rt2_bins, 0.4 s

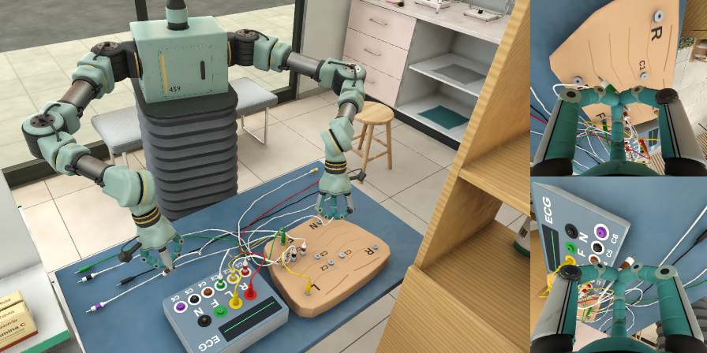R 630 -186 137, 18 19 -97, -98 -8 -20, 1, tips 0 -9 132, 6 4 129, -8 6 132. L 598 294 120, 27 -3 -96, 83 52 21, 1, tips 0 9 132, 7 -4 129, -7 -6 133. Base. Camera 1313 -240 929, -73 32 -61, 37 93 4

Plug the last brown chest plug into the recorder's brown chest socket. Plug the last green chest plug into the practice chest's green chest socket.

0 156 173 127 165 124 102 255 128 128 128 128 128 128 128 128 128 170 87 127 99 105 161 255 128 128 128 128 128 128 128 128 128 128 128 128
